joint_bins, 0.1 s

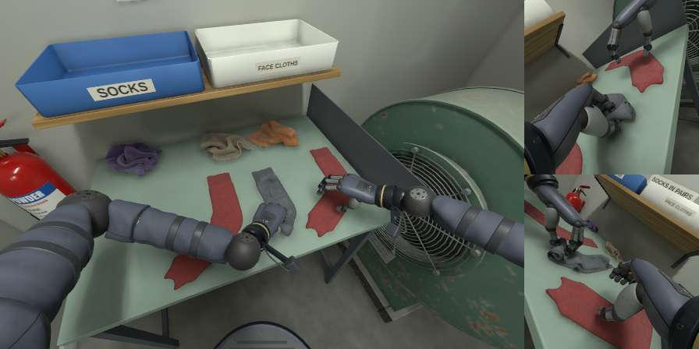R joints 39 68 -66 104 134 -20 -75, 503 -210 858, 26 39 -88, 50 73 47, 62, tips 15 8 124, 21 85 125, 4 85 125, -12 86 122, -28 88 109. L joints 62 23 -107 117 -5 -71 91, 438 -50 824, 31 -16 -94, -84 43 -34, 10, tips 16 -33 125, 21 -59 126, 4 -57 126, -13 -52 122, -28 -53 110. Torso joints 692. Base. Head 0 49. Camera 128 0 1401, 66 0 -75, 0 -100 0

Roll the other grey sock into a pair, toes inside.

128 128 128 128 128 128 128 164 128 128 128 128 128 128 128 128 128 128 128 128 128 128 128 133 126 132 126 149 129 120 0 128 128 128 128 128 128 128 128 128 128 128 128 128 128 128 128 128 128 128 128 128
